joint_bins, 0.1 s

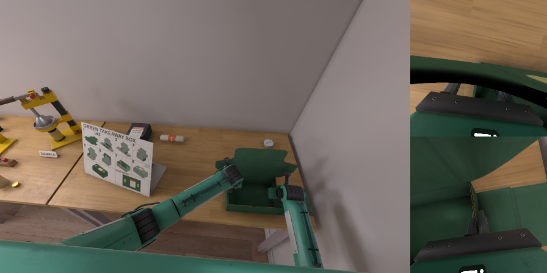R joints -4 7 2 95 7 -66 -1, 520 -314 900, 41 -1 -91, -1 -100 1, 3. L joints 27 -2 -57 70 9 -79 55, 537 -78 912, 25 0 -97, -1 -100 0, 71. Torso joints 942. Base. Camera 132 4 1732, 67 5 -74, 7 -100 0

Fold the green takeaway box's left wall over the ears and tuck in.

128 128 128 128 128 128 128 0 129 129 125 127 127 131 131 165 128 128 128 128
